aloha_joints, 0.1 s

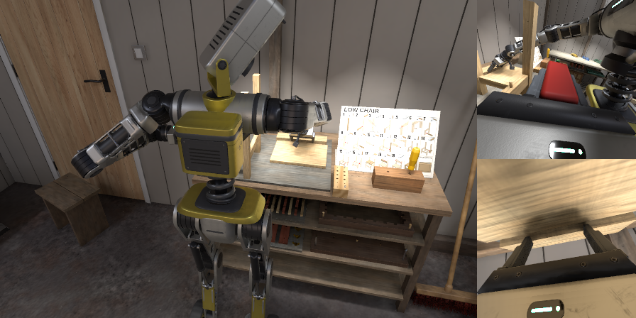R joints 70 18 -111 40 -120 25 -126, 685 -226 804, 64 -2 -77, 2 100 0, 100. L joints -51 43 23 137 -43 63 -93, 208 150 1057, 16 -99 3, -99 -16 0, 42. Torso joints 470. Base. Camera -821 -299 1620, 81 24 -53, 25 -97 -4
[-0.885, 0.753, 0.393, 2.395, -0.748, 1.095, -1.627, 0.38, 1.214, 0.322, -1.941, 0.695, -2.088, 0.433, -2.193, 0.91, 0.470, 0.000, 0.000, 0.000]

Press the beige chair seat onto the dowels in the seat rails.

[-0.885, 0.753, 0.393, 2.396, -0.746, 1.095, -1.628, 0.29, 1.215, 0.346, -1.950, 0.748, -2.158, 0.440, -2.117, 0.91, 0.470, 0.000, 0.000, 0.000]
